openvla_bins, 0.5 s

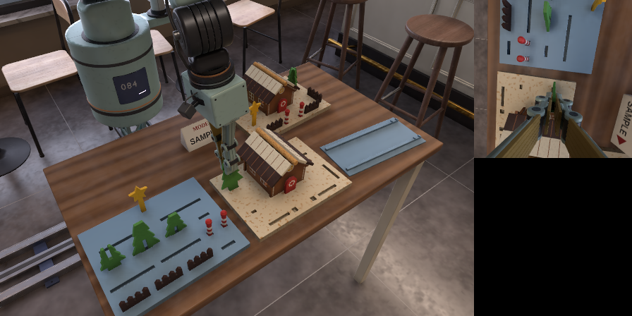R -20 12 868, 11 71 70, -56 -53 63, 5. Base. Camera 723, -1 -71 -70

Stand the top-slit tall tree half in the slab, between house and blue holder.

136 130 130 127 115 141 4 128 128 128
